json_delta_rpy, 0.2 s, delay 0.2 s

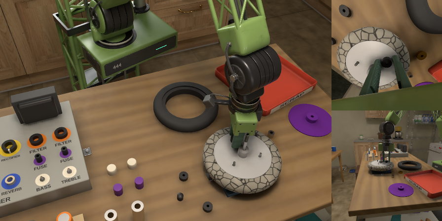R 765 -36 66, 0 0 -100, -82 58 0, 30. Base. Camera 1106 -507 769, -55 40 -73, 58 81 0

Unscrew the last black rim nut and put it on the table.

{"arm": {"rotation": {"roll": 0.0, "pitch": 0.0, "yaw": -17.3}}}
